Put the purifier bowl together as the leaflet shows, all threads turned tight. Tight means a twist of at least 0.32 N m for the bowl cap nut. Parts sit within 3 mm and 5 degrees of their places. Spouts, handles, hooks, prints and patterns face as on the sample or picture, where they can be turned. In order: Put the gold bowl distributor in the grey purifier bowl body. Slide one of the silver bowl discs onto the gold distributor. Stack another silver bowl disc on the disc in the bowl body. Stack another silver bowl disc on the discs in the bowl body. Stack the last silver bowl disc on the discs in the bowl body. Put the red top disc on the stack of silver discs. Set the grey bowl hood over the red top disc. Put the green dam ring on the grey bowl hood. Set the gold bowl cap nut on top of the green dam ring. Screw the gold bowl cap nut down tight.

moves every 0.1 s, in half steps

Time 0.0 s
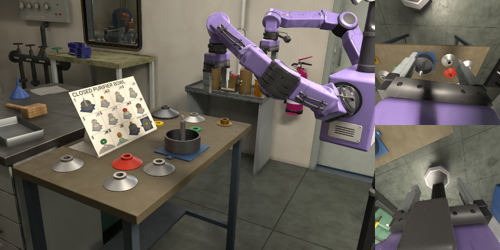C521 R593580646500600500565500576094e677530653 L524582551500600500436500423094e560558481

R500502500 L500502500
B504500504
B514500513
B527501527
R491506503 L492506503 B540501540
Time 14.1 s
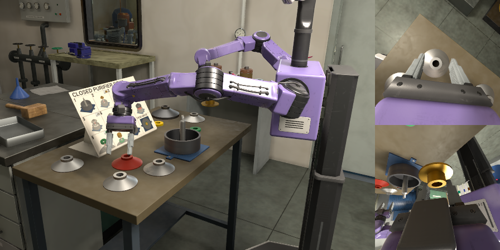C521 R529617646518583447595499532043e595556705 L440634523497586448400500506062e515569515

R417440394 L500558498490526502500
R415446392498504502500 L500546498494516502500
R415454390 L500530500
R417464384
R422476380e412492406
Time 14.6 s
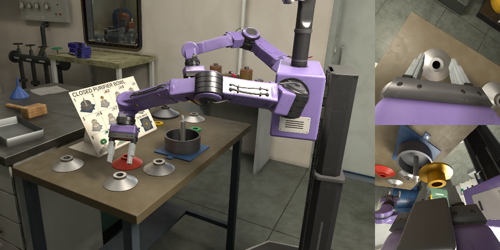C521 R510606622517583447595500530043e577551691 L440642522490583445402500518062e515571513

R426488376498500500500e415500398
R432500379500496502500
R437510385500496502500
R452526410500494502500
R469538438
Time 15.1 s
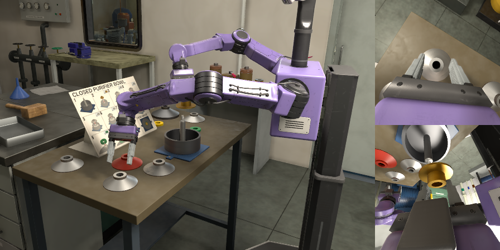C521 R499606602518583447595499532043e562553671 L440642522490583445402500518062e515571513

R483544469498496502500
R493542488
R496530498
R500516500500500500500
hold
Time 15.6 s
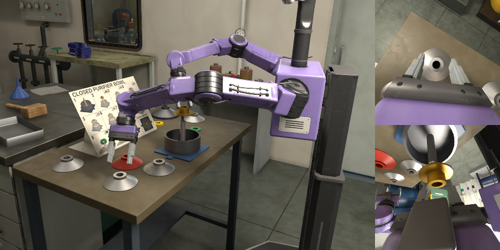C521 R497613598519583447594500534043e559557668 L440642522490583445402500518062e515571513

hold
hold
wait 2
R498512502 L500516500
R494526500 L498532500498500500500
R494542500 L496552502
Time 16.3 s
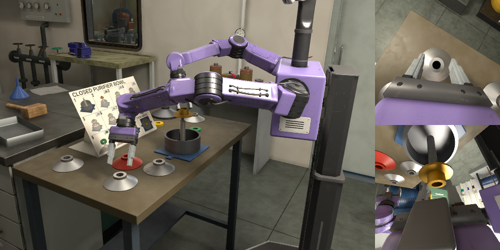C521 R496616598519583447594500534043e558558668 L440645522490583445402500518062e515572513

R494550500 L496560502
R496550500 L498558502
R500544500 L500546500
R502534500 L500530500
R502530500e496508498
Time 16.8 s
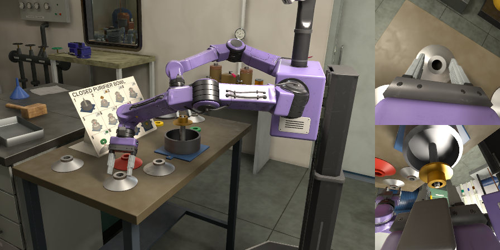C521 R496625597519583447594500534043e556563668 L439654522490583444402500518062e513578516

R500524502e496504496
R500524500
R500536502
R500554502 L502500500
R502568502
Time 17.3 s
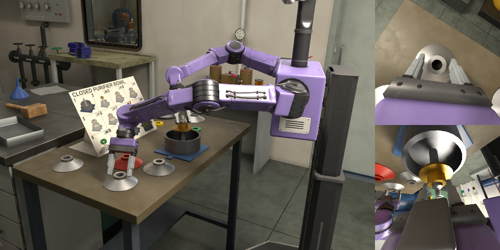C521 R496630597519583447594500534043e555565668 L439654522490583445402500518062e513579516

R500576502
R500582502
R500582502
R502574502
R502560500
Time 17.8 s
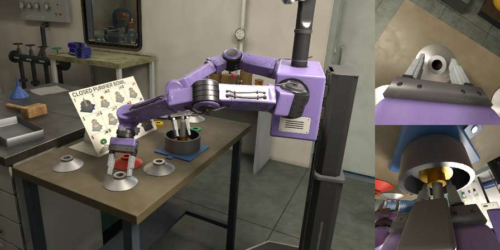C521 R496647598519583447594500534043e553574668 L439654522490583445402500518062e513579516

R502540500
hold
hold
hold
hold
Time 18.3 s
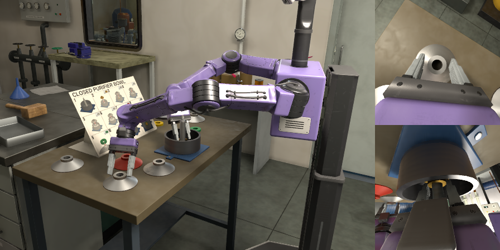C521 R496651597519583447594500534043e553576667 L439654522490583445402500518062e513579516

hold
hold
R500504500500500500519 L500502500500500500463
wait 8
L500504500
hold
hold
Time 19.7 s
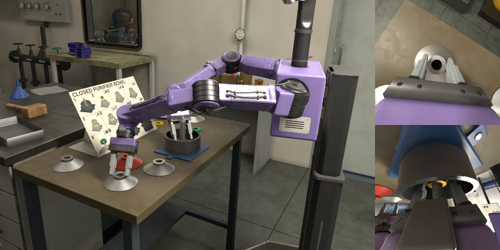C521 R496651597519583447594500534062e553577667 L439654522490583445402500518046e513579516

R500478500494500498500 L500480500
R500450500490502498500e507476512 L500456500
R500414502484502495500 L500420500
R502386502482502495500 L504396502500502500500
R502370502482502495500 L510386510500506500500
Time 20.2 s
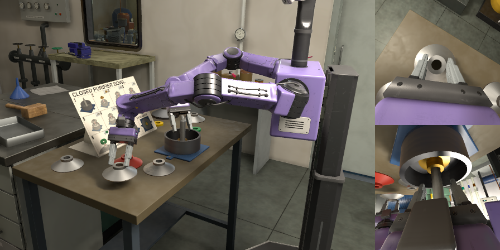C521 R496637598520578441595500533062e554572670 L439642523489583445402500519046e514573514

R502366502486502495500 L515390521500510500500
R504378504 L528404541500514500500
R509396512e522446511 L539418560500516500500
R522418537502500500500 L554432581500520500500
R537434566504500500500 L566442595500524500500
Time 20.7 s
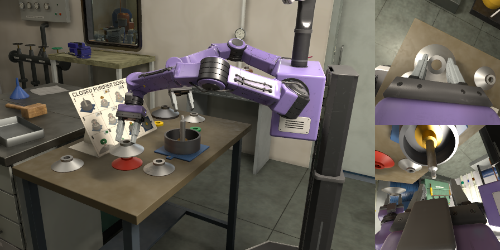C521 R497616601521575438595500532062e558563673 L446624533483583446404500529046e518560512

R545452596508498502500 L575450608500530498500
R550464619510498502500 L579456614500534498500
R548476632512498505500 L583460616500536498500
R545484640514498505500 L583462616500538500500
R541492642514496503500e569480561 L585464614500540500500
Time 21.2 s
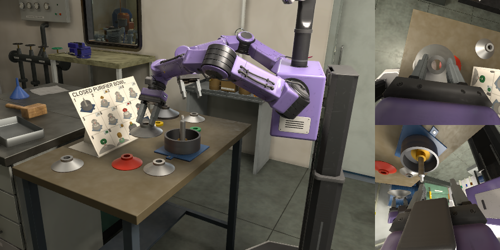C521 R505609622519579442595501532062e571555688 L459616553473583451412500548046e522551514

R541498642512496503500e567484555 L585466614500542500500
R546508634e568490553 L585466614500542500500
R550516625506498500500 L585468614500542500500
R551524603 L587470616500542498500
R544524580 L587472616500540498500
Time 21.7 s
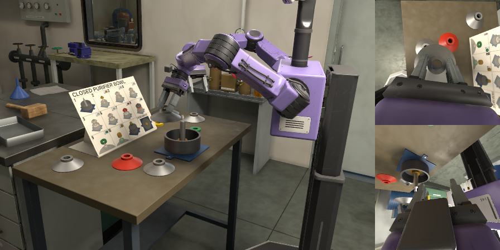C521 R515610649519583447594500534062e584554699 L478609578459583462432500573046e525544520

R530520551 L585478610500538498500
R517512527 L579488602502534500500
L566506585502528500500
L553522569502522500500
R500504500500500500500 L534534544
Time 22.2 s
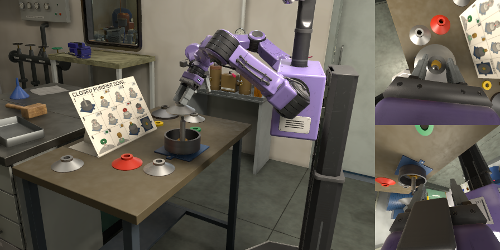C521 R518612654519583447594500534062e589555702 L492608596452583471448500586046e526542530

L519536525500508500500
R500502500 L508528510
hold
hold
hold
hold
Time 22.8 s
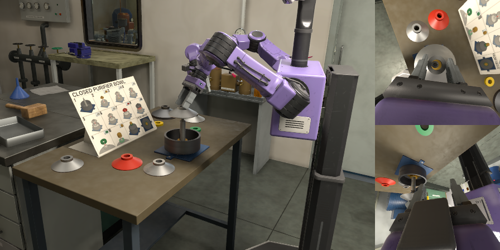C521 R518612654519583447594500534062e589555702 L493612598451583472450500587046e525544533

L500516500
L500530500
L500548500
L500556500
L500556500
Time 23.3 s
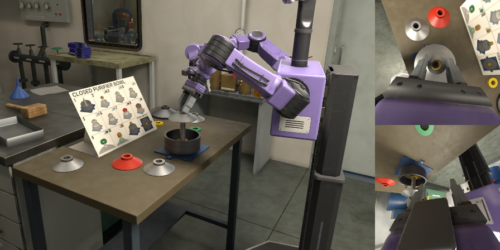C521 R518612654519583447594500534062e589555702 L493618598451583472450500587046e524547534

L502550500
L502540500
L502532500
L500526500
L500526500
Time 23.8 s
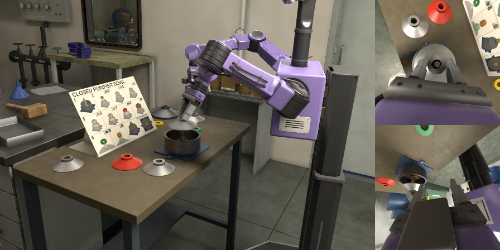C521 R518612654519583447594500534062e589555702 L493626598451583472450500587046e521551535

L500536500
L502548500
L502560500
L502568500
L502572500
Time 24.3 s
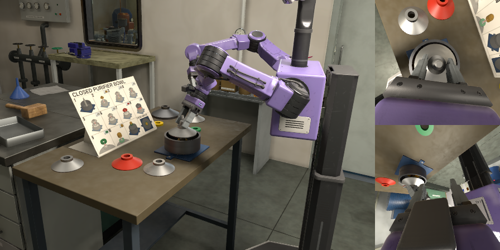C521 R518612654519583447594500534062e589555702 L493635598451583472450500587046e519556537

L502572500
L502564500
L502554500
L502536500
hold
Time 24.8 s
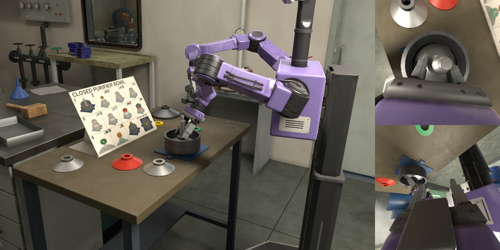C521 R518612654519583447594500534062e589555702 L493646598451583472450500587046e517562539

hold
hold
hold
L500502500
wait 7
L500502500500500500516
hold
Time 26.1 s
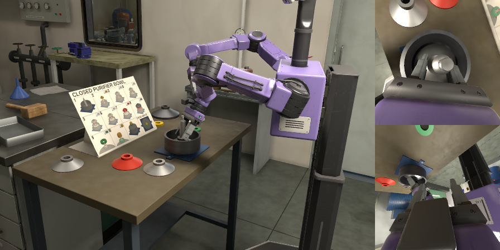C521 R518612654519583447594500534062e589555702 L493647598451583472450500587048e517563539

hold
hold
hold
L502488500500498500500
L502464500500494500500
L502430500502486498500
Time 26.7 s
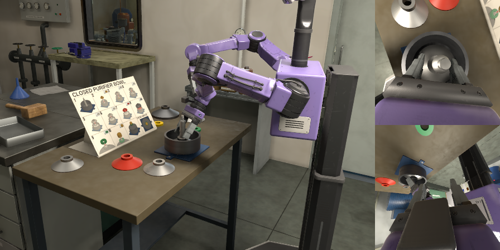C521 R518612654519583447594500534062e589555702 L493644598452583471449500586062e517562539

L502398498502476498500
L502378496502470496500
L502368498502466496500
L506380490502468496500
L515404481500470498500
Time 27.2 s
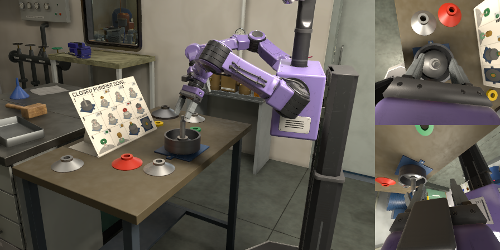C521 R518612654519583447594500534062e589555702 L494621597460584464433500574062e522551537

L530436455500472498500
L545466428500470498500
L559488401502466498500
L568504379502462498500
R500502498 L570510367502460498500
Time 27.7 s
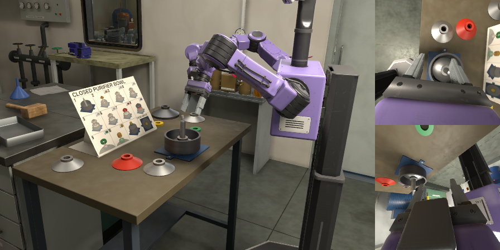C521 R518612654519583447594500534062e589555702 L502615584468585458420500560062e524545526

L569514361500458498500
L567516359500458498500
L563520357498456498500
L559530359498456500500
L553540362496458500500
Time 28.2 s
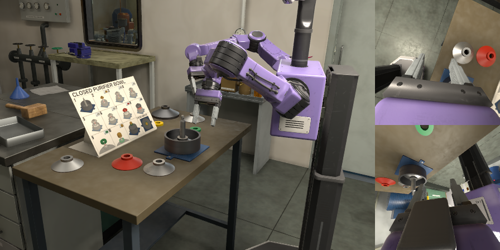C521 R518612654519583447594500534062e589555702 L516618554483586451405499532062e528547502

L544556378496460500500
L533572401494464500500
L523588431494466500500
L514602459492468500500
L509598480494472500500
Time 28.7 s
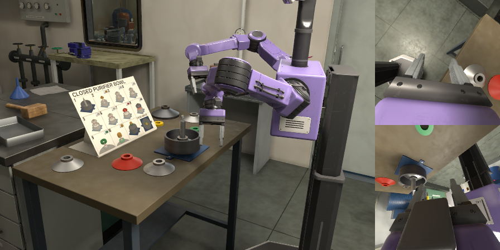C521 R518612654519583447594500534062e589555702 L521633537496584446400500508062e529557489

L504582492496480500500
L504556498498488500500
L502532498
hold
L500506500
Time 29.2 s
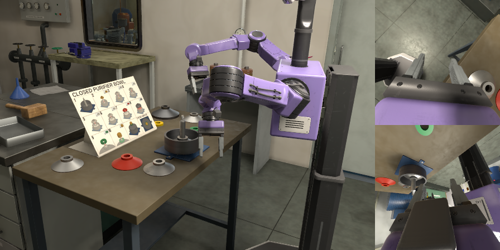C521 R518612654519583447594500534062e589555702 L521642537500583444400500501062e525562491

hold
hold
B501500500
B509500500
B522500500
B537500500
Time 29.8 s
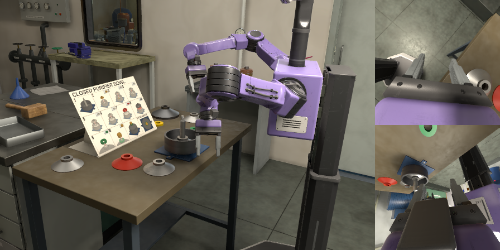C521 R514611655518583447594501534062e585555703 L517642538499583445400500501062e521563492

B548500500
B556500501
B560500501
B560500501
B555500500
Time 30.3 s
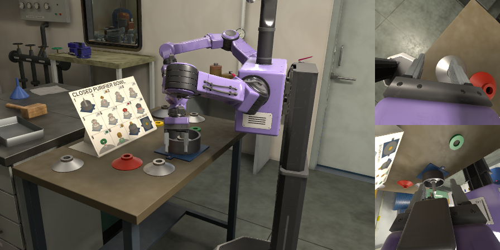C521 R486612663519583447594500534062e556555712 L489642546500583444400500501062e493563500

B547500500
B536500500
B522500500
hold
hold
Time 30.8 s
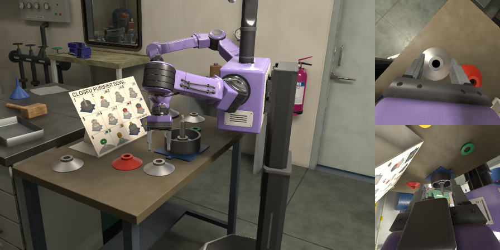C521 R469612668519583447594500534062e540555716 L473642551500583444400501501062e478563505

hold
hold
hold
hold
hold
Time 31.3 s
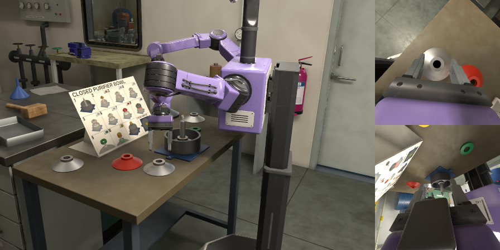C521 R470612668519583447594500534062e541555716 L473642551500583444400501501062e478563505

hold
L496516498
L490534500
L488552499
L490560500
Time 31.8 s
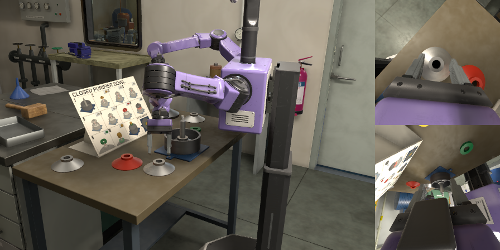C521 R470612668519583447594500534062e541555716 L472647551500583444400501501062e477564506

L494556498500500502500
L498548498
L500532500
hold
hold
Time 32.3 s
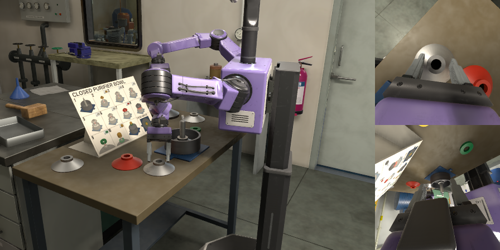C521 R470612668519583447594500534062e541555716 L472654551499583444400500501062e475569508

hold
hold
L500502500500500500463
hold
hold
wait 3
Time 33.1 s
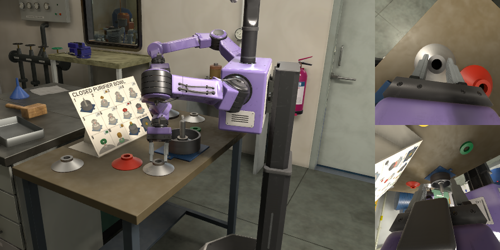C521 R470612668519583447594500534062e541555716 L472654551499583444400500501044e474569508

R521506511498498500500 L500478498500504500500
R547510526496496498500 L500452498500510500500
R578512546492490498500 L498416500500520500500
R601512563492486498500 L500392502500530500500
R614508578492484498500 L502380506498534500500
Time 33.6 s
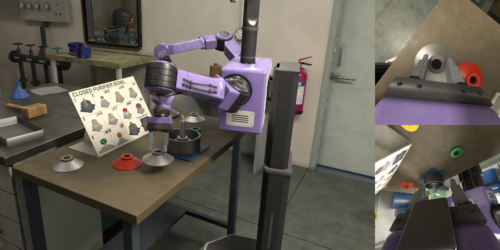C521 R482614675522581445592501539062e549557721 L471641551493583445401500512044e478562505

R616502588494484498500 L504382510498536500500
R611500596498484498500 L505392518498534500500
R603504597500486498500 L509406530498534500500
R594518593502490498500 L514422549498532500500
R586534586504496500500 L521436565500532500500
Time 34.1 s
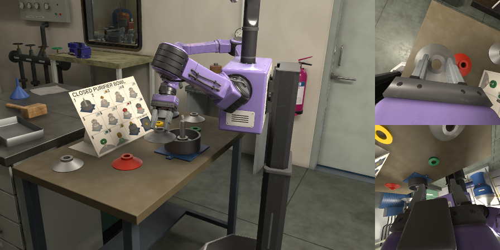C521 R503614694527580447589501546062e570565728 L473621556480583448406500535044e485550505

R570552574504500500500 L530446586500534500500
R557566559504504500500 L537450602500538500500
R540580540506508500500 L545446612500540500500
R525592525506512500500 L550442615500542498500
R513598513506516500500 L556442615500540498500
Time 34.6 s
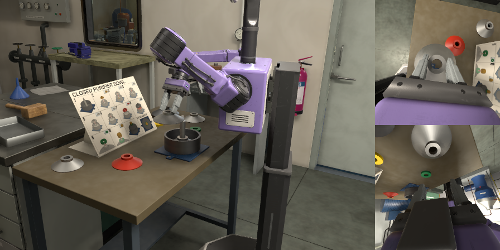C521 R512629703524582448591500542062e582578730 L481610577467583454419500558044e483541521

R506598506504520500500 L561450611500540498500
R502584502504516502500 L561470607502534500500
R500562500502512502500 L557492597502530500500
R498538498 L544518576502524500500
L531538552502518498500
